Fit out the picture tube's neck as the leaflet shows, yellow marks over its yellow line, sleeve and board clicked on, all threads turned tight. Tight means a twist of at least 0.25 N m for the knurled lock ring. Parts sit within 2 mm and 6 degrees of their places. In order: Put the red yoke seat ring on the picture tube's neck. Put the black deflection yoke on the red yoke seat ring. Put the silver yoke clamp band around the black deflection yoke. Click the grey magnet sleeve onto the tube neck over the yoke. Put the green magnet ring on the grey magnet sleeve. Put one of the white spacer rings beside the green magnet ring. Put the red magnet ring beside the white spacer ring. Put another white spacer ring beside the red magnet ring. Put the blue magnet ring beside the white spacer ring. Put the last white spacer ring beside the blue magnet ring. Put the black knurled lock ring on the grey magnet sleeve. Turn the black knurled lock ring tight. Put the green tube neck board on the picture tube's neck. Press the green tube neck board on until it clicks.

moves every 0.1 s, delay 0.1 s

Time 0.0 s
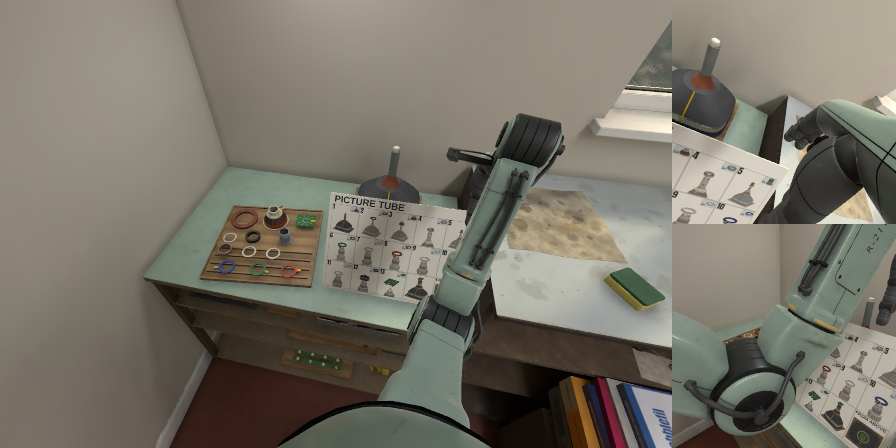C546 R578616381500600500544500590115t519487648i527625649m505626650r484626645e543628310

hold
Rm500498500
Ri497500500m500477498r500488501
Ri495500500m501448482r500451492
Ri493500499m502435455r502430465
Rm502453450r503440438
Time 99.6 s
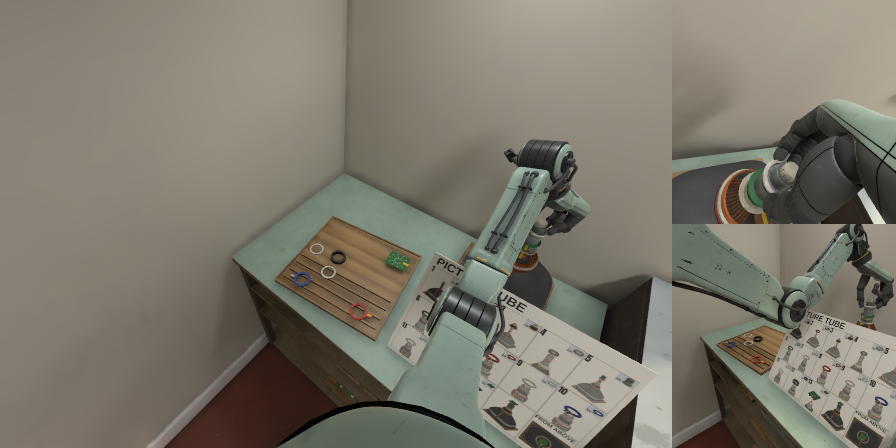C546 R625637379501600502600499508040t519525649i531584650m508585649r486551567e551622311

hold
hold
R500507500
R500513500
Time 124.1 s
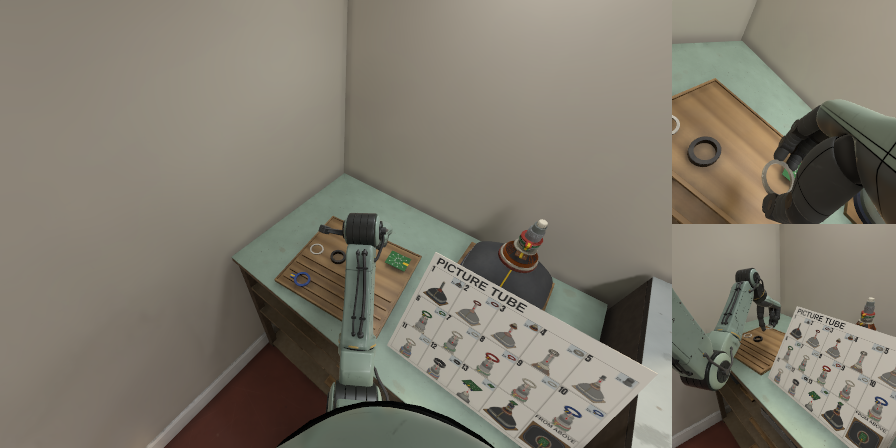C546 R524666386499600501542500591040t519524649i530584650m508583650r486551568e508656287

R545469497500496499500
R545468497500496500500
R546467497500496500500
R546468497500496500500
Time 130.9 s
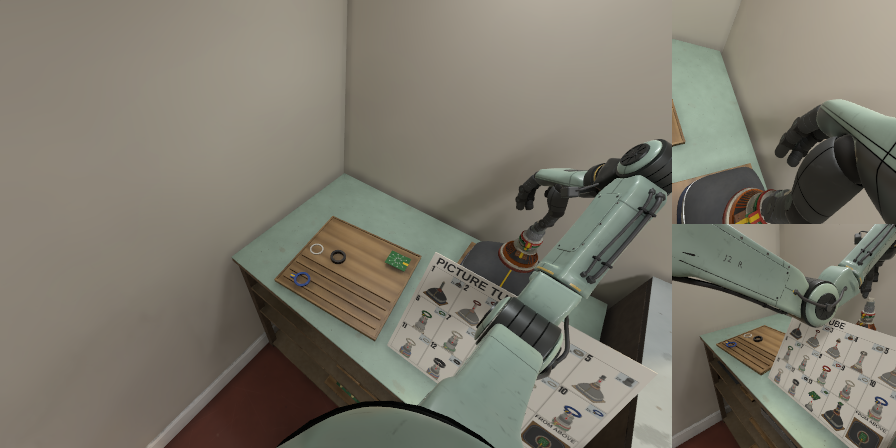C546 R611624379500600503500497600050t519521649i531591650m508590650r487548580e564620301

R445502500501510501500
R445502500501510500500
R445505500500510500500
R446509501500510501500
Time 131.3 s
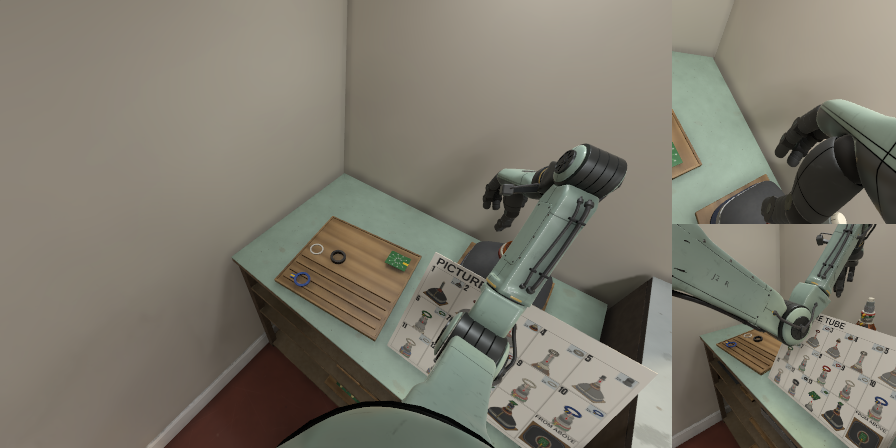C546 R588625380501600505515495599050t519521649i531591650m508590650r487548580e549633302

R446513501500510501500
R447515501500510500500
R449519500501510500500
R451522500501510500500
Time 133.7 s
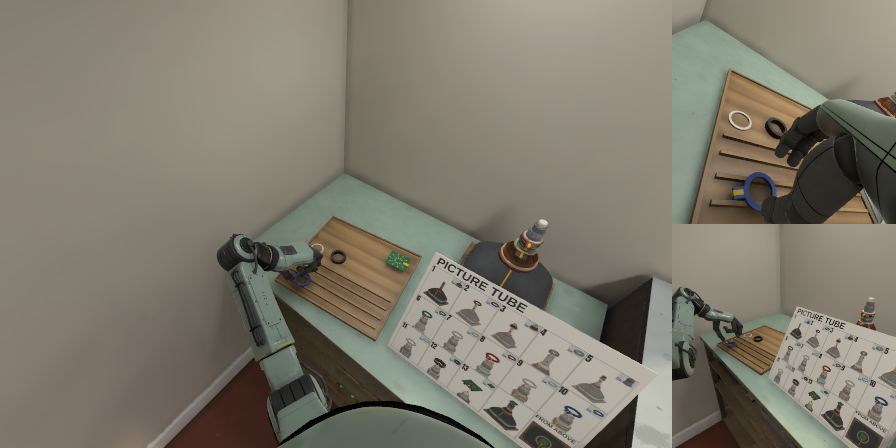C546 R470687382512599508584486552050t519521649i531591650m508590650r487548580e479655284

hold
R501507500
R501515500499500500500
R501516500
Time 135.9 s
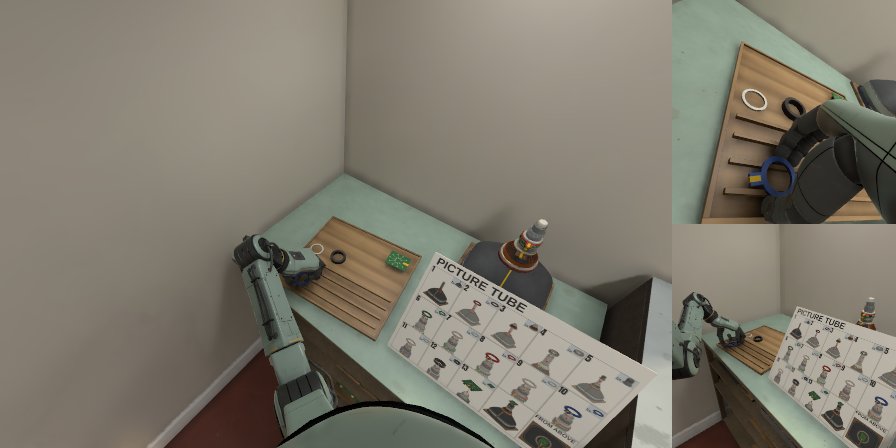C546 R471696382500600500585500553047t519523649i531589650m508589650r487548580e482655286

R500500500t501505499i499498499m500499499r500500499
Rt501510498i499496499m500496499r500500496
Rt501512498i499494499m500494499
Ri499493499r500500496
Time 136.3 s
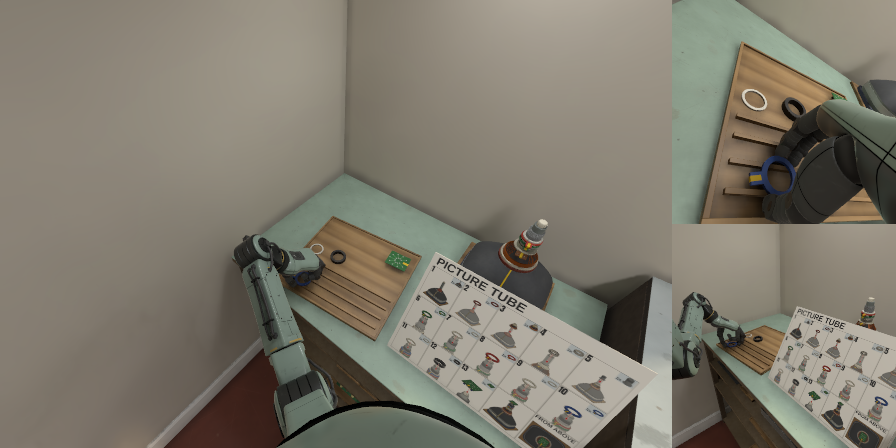C546 R471696382500600500585500553045t519525648i531590649m508589649r487548577e482655286

Rt501511498m500494498r500500497
Ri500493499r500500497
Rr500501497
R500498500m499494499r500501497
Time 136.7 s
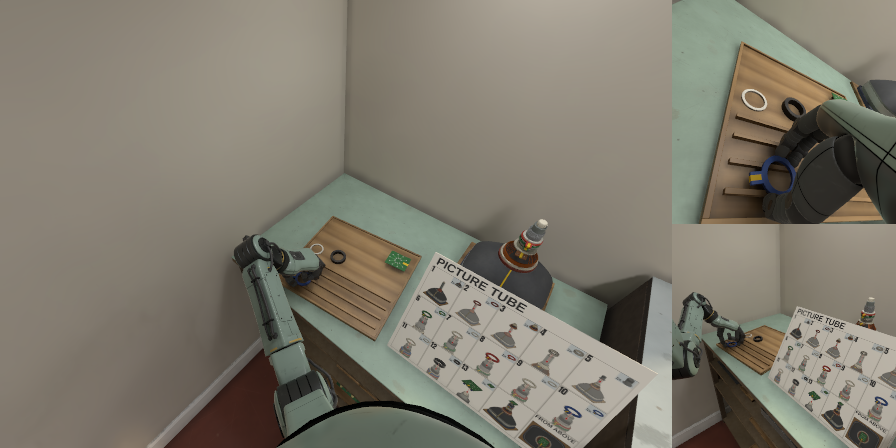C546 R471696383500600500585500553044t519525648i531589649m508588649r487549573e482655286

R500489500
R501478500r500501497
R502465500
R506456500500499500500
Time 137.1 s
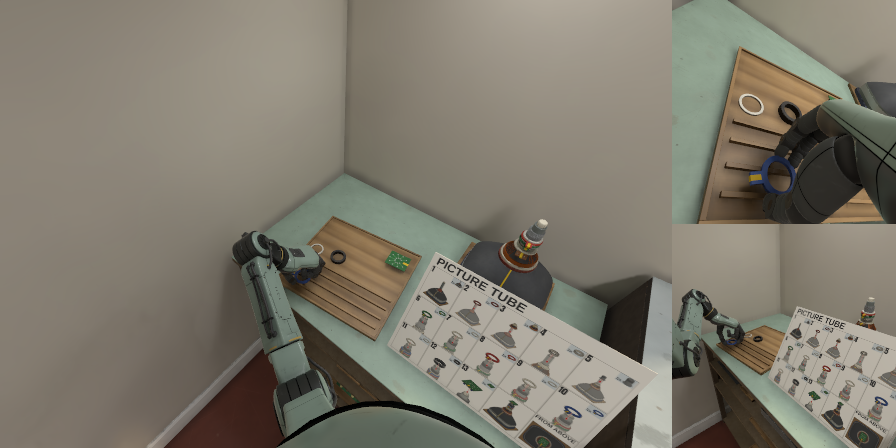C546 R472689382500600500585500553044t519525648i531589649m508588649r487550570e482654287

R518456500499496500500r500501498
R532461499499494500500
R542468499500492500500
R547474499500490500500
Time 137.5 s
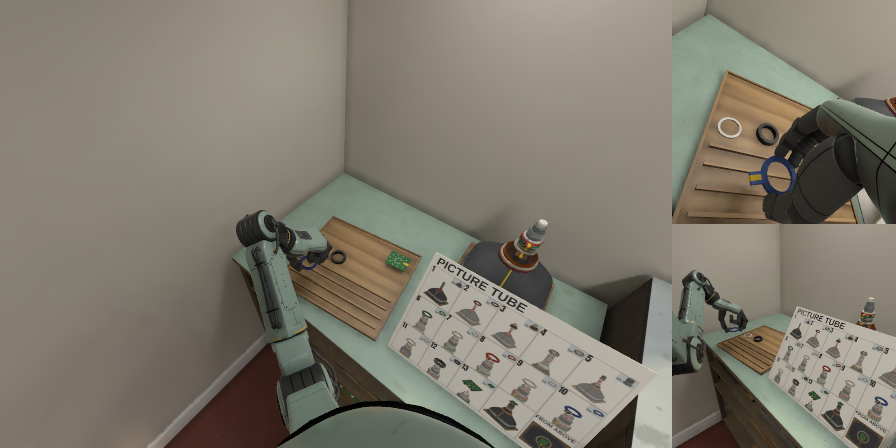C546 R481671382499600500581500558044t519525648i531589649m508588649r486551567e486654289

R549477499500490500500
R549478500500490500500
R550479500500490499500
R550479499500491499500
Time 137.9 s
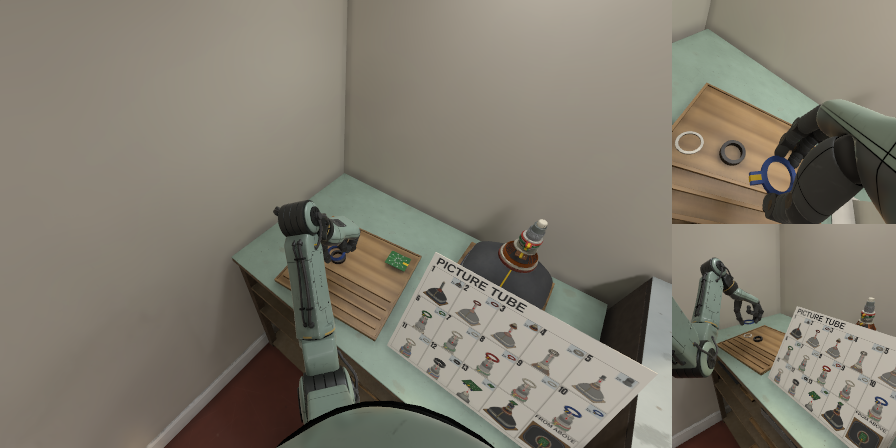C546 R503661382499600500571501571044t519525648i531589649m508588649r486551567e496655290

R549479499500491500500
R549478499500490500500
R550478499500490499500
R550479499500491499500
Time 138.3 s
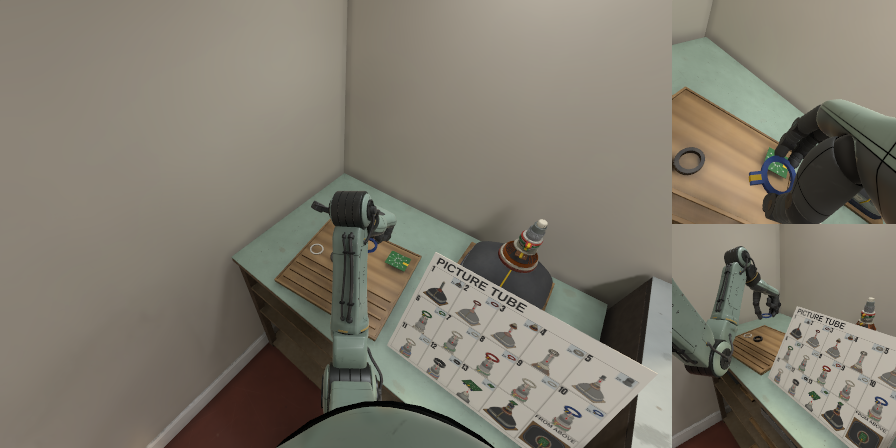C546 R525651381499600500559501580044t519525648i531589649m508588649r486551567e507653293

R549479499500491500500
R549479499501490500500
R550478499501490500500
R550478499500490500500t500511498r500501500
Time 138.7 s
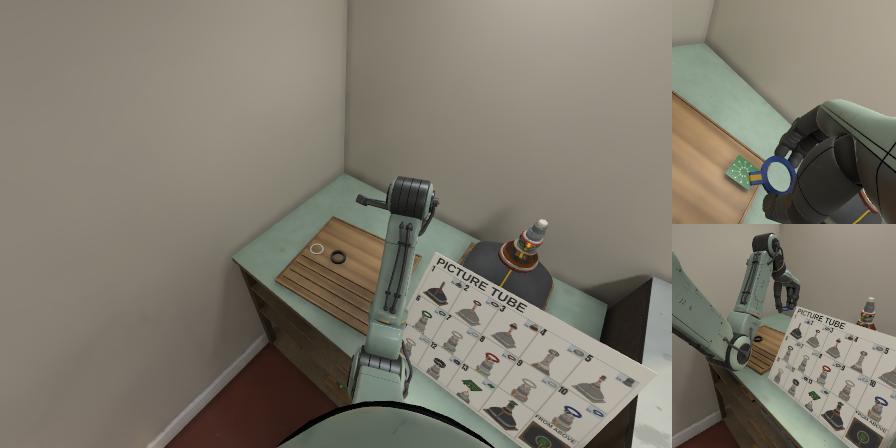C546 R546642381499600500546500589044t519525648i531589649m508588649r486551567e521648298

R550479499500491500500
R549479499500491500500
R549479499500490500500
R550479499501490500500
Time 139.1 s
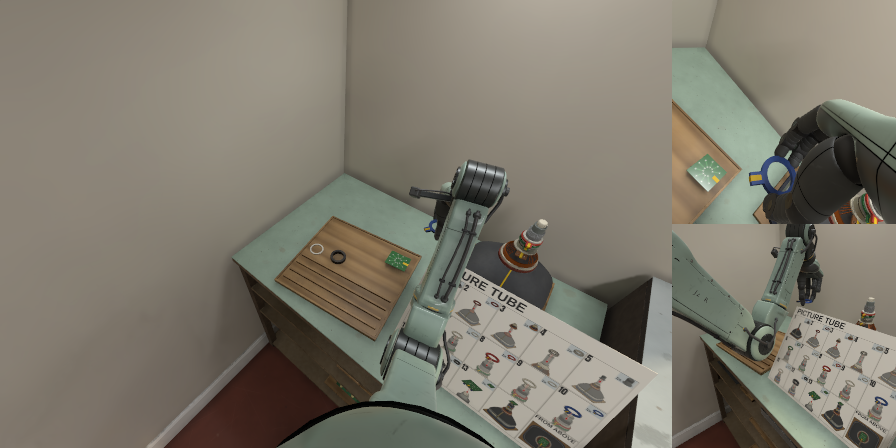C546 R568633380499600499532501595044t519525648i531589649m508588649r486552567e538639302

R551480498501490500500
R551482498501490500500
R551486499501490500500
R552489499500491499500
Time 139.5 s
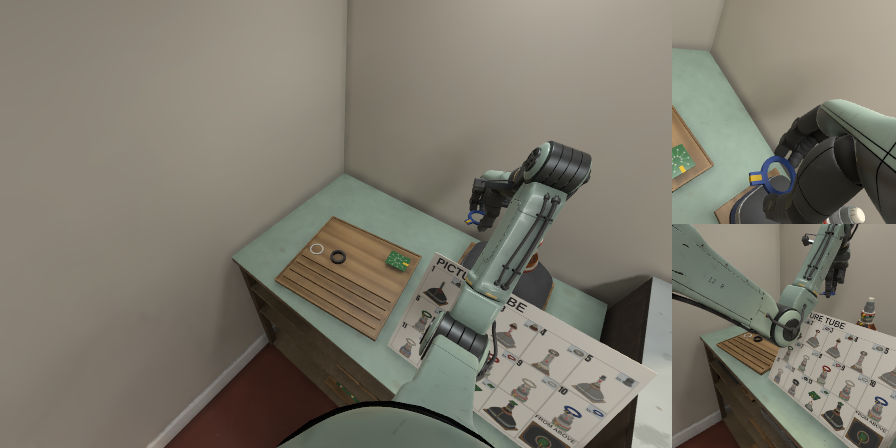C546 R591625379499600500517500599044t519525648i531589649m508588649r486552567e554627303

R553493499500491499500
R553496499501490500500
R549499499501491500500
R545501499501492499500
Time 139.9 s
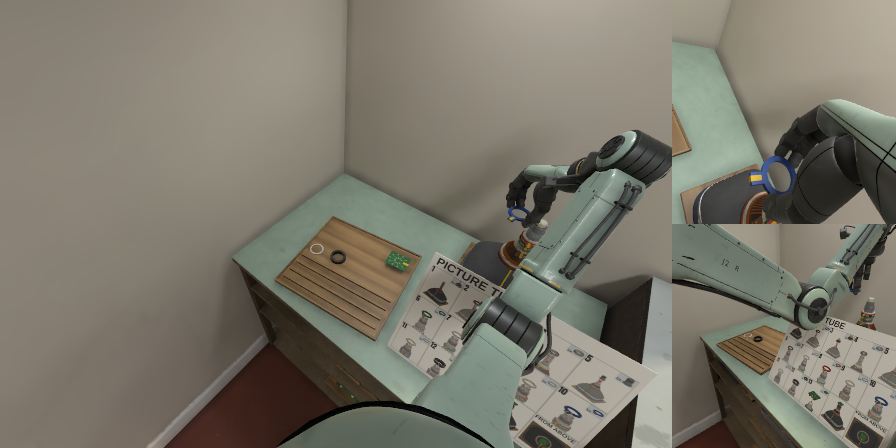C546 R614622379498600499502501600044t519525648i531589649m508588649r486552567e569613302

R532508499501494499500
R517515500
R506515501
R500507501500500499500
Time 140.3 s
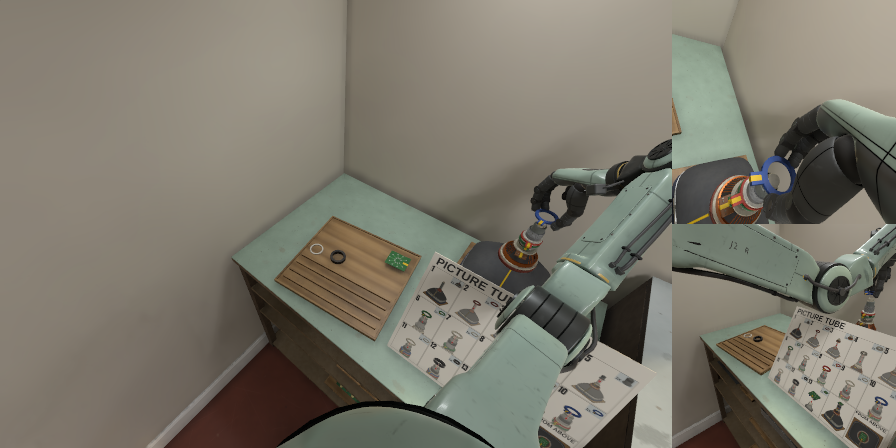C546 R626626378498600500494500600044t519525648i531589649m508588649r486552567e573608300

hold
hold
R500500500
hold
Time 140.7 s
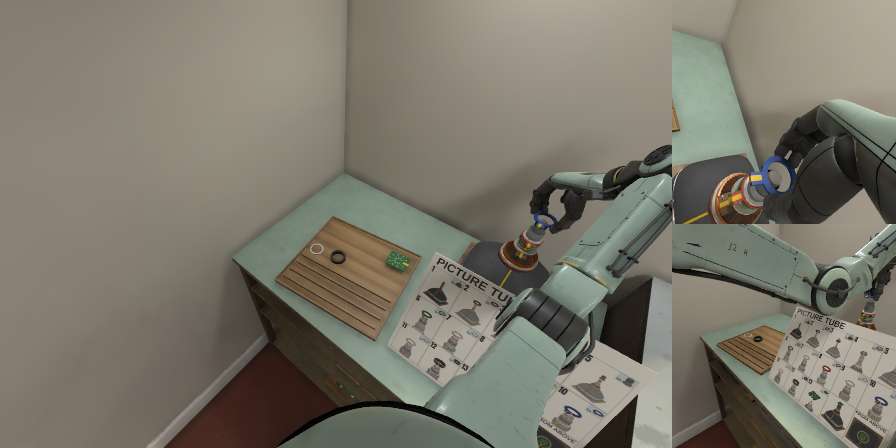C546 R626627378499600500494500600044t519525648i531589649m508588649r486552567e573608301

R500503500
R499513500
R499521500
R500519501501497500500
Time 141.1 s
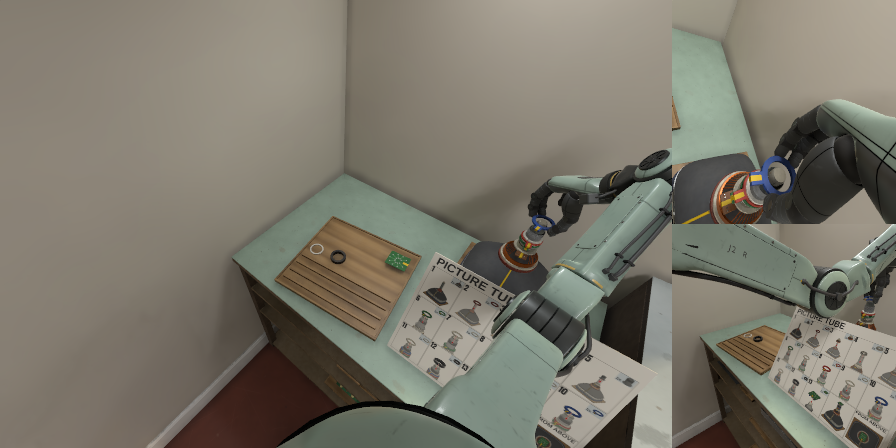C546 R626632378499600499494500600044t519525648i531589649m508588649r486552567e572611300

R500512501501495500500
R500506500500494500500
R500503500500493500500
R500501500500492500500
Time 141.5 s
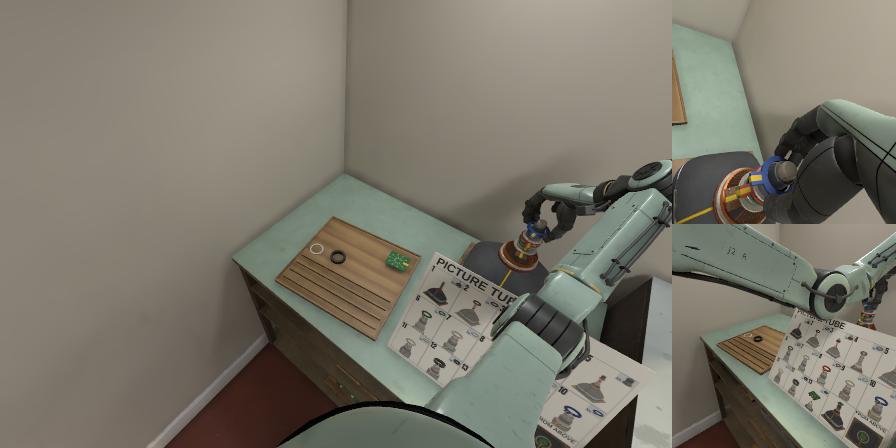C546 R626636379499600500485500599044t519525648i531589649m508588649r486552567e573609300

R500501499500492500500
R500501500500493500500
R500502500500494500500
hold
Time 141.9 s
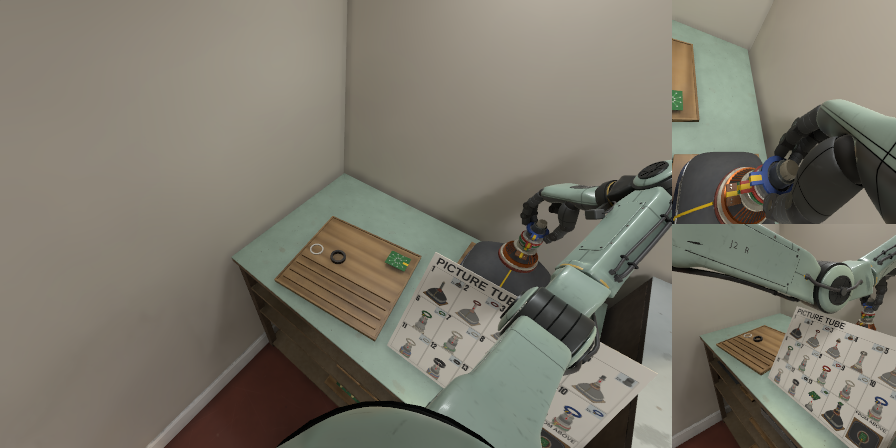C546 R626637379499600500474500597044t519525648i531589649m508588649r486552567e575606300

hold
hold
R500506500
R500512500
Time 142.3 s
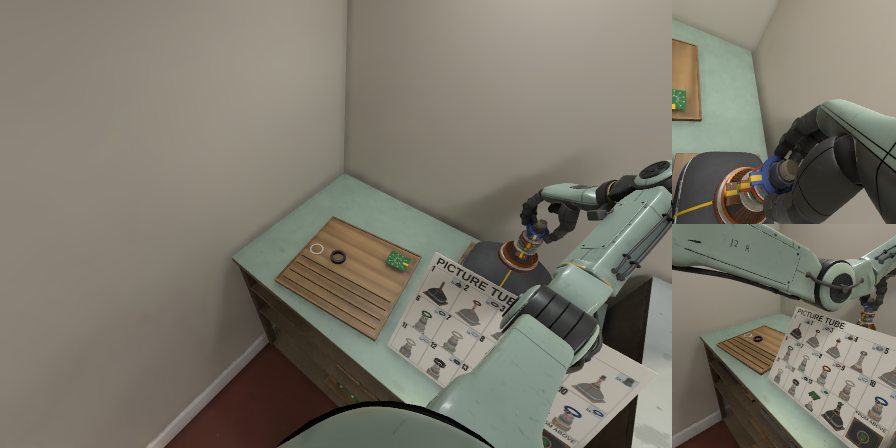C546 R626637379499600500474500597044t519525648i531589649m508588649r486552567e575606300

R500513500
R500509500
hold
hold
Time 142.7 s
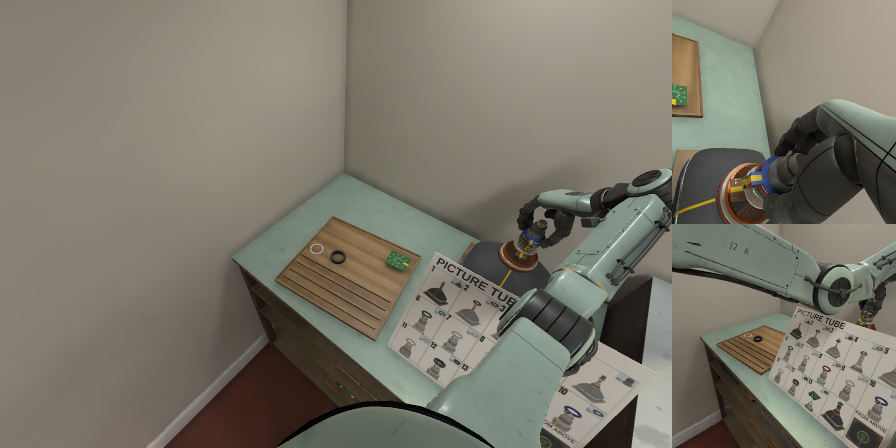C546 R626642379499600500474500597044t519525648i531589649m508588649r486552567e574607300

hold
Rt500506499i499497499m501497499
Rt501500500i500499500m500499500
Rt500499500i500501500m500501500
hold
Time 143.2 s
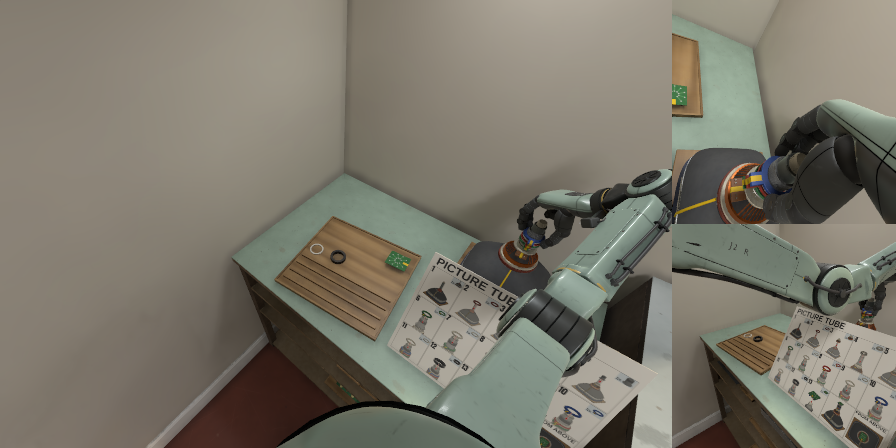C546 R626641379499600500474500597046t519524648i531589649m508588650r486552567e574607300

Rt500499500i500501500m500501500
Ri500502500m500502500
Rt500497500i500503500m500503500
Rt500498500
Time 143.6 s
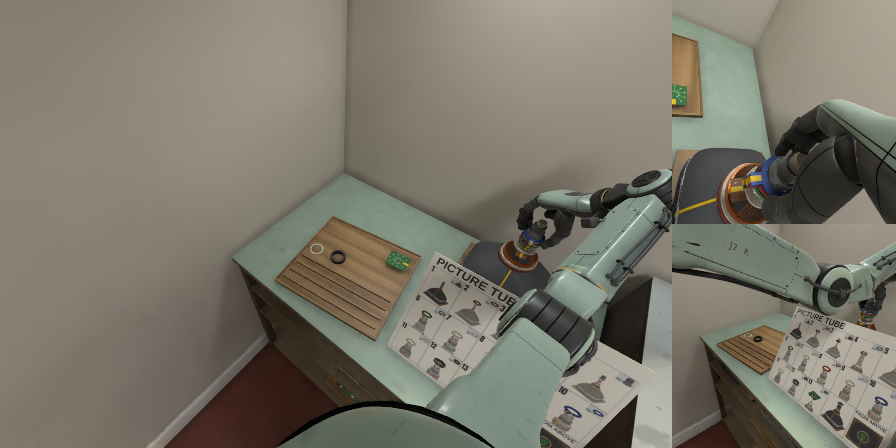C546 R626641379499600500474500597049t519522648i531591649m508590650r486552567e574607300

Rt500497500i500501500m500502500r500498505
Rr500499506
Rr500499506
Rr500499506
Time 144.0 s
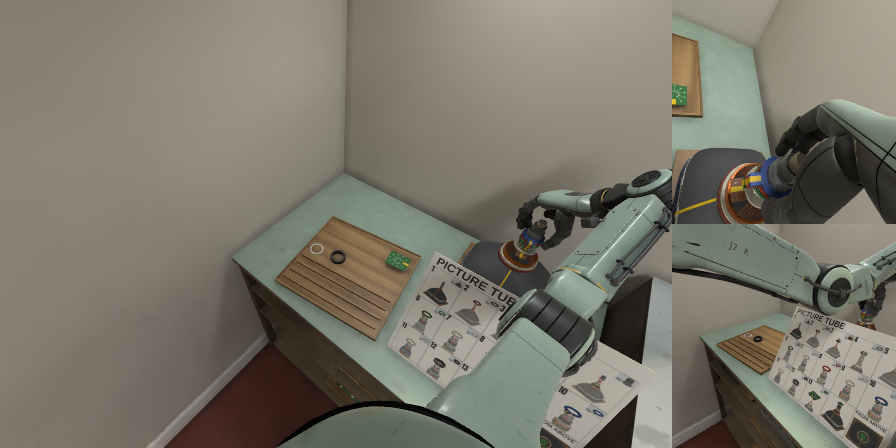C546 R626641379499600500474500597054t519520648i531593649m508593650r487551572e574607300

Rr500498505
Rr500498505
Rt501500500
R500495500
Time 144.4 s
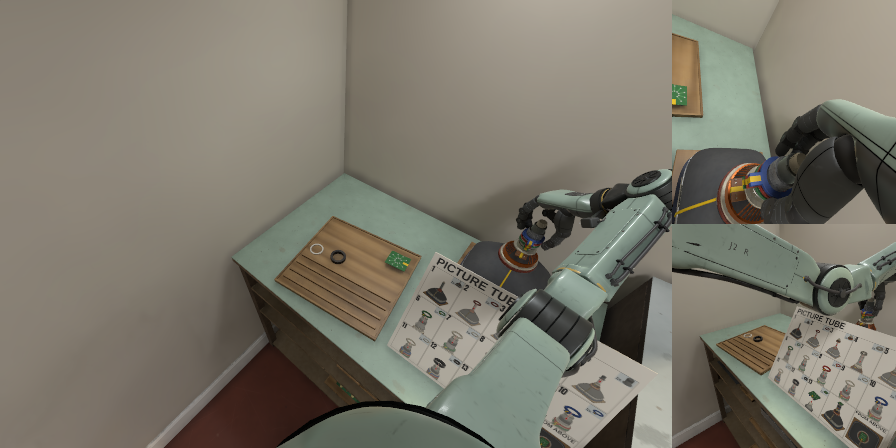C546 R626641379499600500474500597054t519519648i531593649m508593650r487548579e574607300

R500485500
R499473500
R498463500
R490462502500500501500
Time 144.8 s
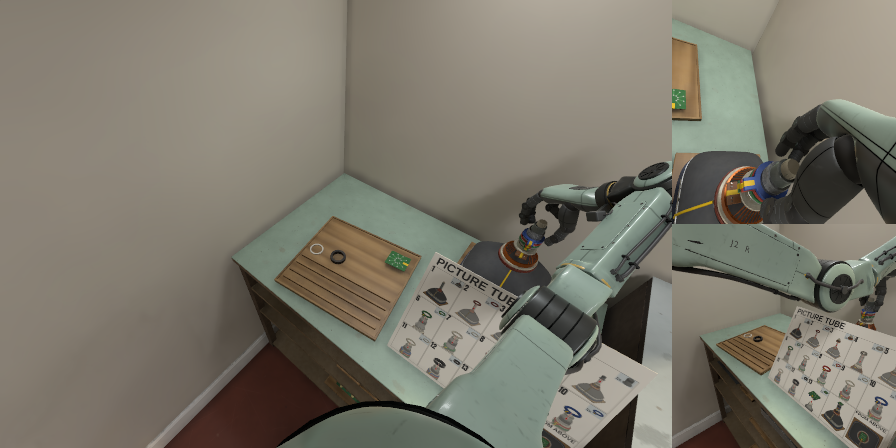C546 R625633379499600500474500597054t520519648i531593649m508593650r487548579e575603301

R477471505499500502500
R472482507499499502500
R476490507499499502500
R485495504
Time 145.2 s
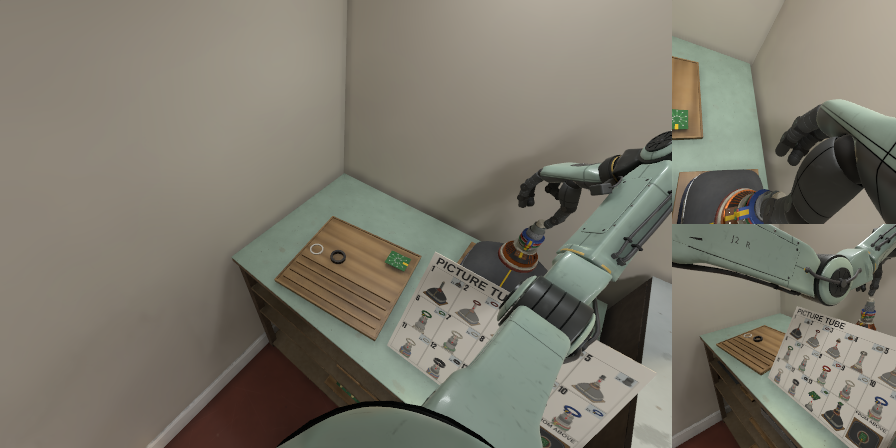C546 R616622381497600500473500596054t520519648i531593649m508593650r487548579e573604304

R494498501
hold
hold
hold
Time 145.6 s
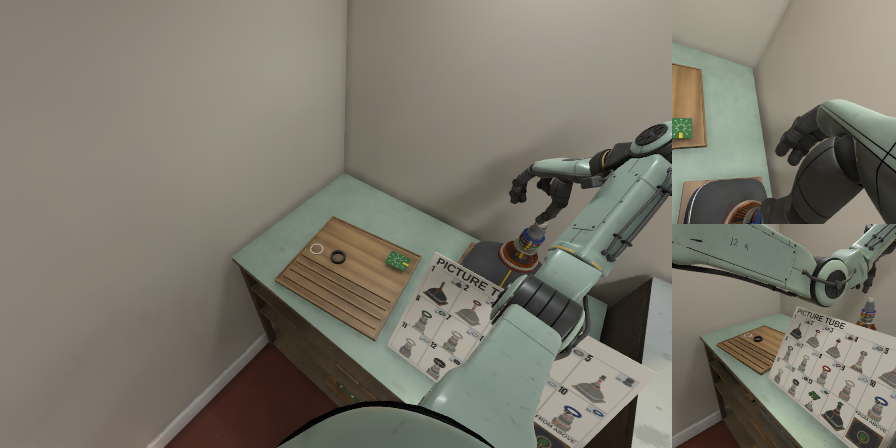C546 R614621382496600499473500596054t520519648i531593649m508593650r487548579e572605304

Rt500499501i499502501
Rt500492501i497510502m499489496
Rt500481502i495519502m499470476
Rt500475500i491525499m500462453
